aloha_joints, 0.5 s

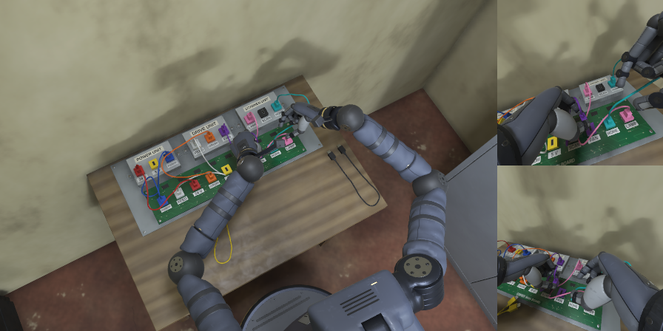R joints 53 47 -37 98 69 -66 47, 617 -191 185, 1 58 -82, 100 -1 0, 14, tips 15 26 124, 15 67 125, 6 43 74, -10 40 66, -21 39 59. L joints 67 7 -68 80 36 -69 77, 635 -105 113, 3 -40 -92, -100 -4 -2, 3, tips 19 -34 124, 16 -59 126, 6 -45 63, -10 -43 56, -22 -42 51. Torso joints 661. Base. Camera 152 223 1489, 30 -19 -94, -47 -88 3
[1.177, 0.130, -1.185, 1.388, 0.622, -1.207, 1.343, 0.03, 0.019, -0.034, 0.124, 0.016, -0.059, 0.126, 0.006, -0.045, 0.063, -0.010, -0.043, 0.056, -0.022, -0.042, 0.051, 0.918, 0.822, -0.647, 1.712, 1.206, -1.143, 0.815, 0.14, 0.015, 0.026, 0.124, 0.015, 0.067, 0.125, 0.006, 0.043, 0.074, -0.010, 0.040, 0.066, -0.021, 0.039, 0.059, 0.661, 0.000, 0.000, 0.000]

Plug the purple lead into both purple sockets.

[1.126, 0.101, -1.234, 1.317, 0.562, -1.129, 1.372, 0.00, 0.020, -0.069, 0.107, 0.023, -0.023, 0.106, 0.006, -0.045, 0.063, -0.010, -0.043, 0.056, -0.022, -0.042, 0.051, 0.761, 0.989, -0.571, 1.753, 1.328, -1.058, 0.676, 0.14, 0.015, 0.026, 0.124, 0.015, 0.067, 0.125, 0.006, 0.043, 0.074, -0.010, 0.041, 0.066, -0.021, 0.039, 0.059, 0.662, 0.000, 0.000, 0.000]
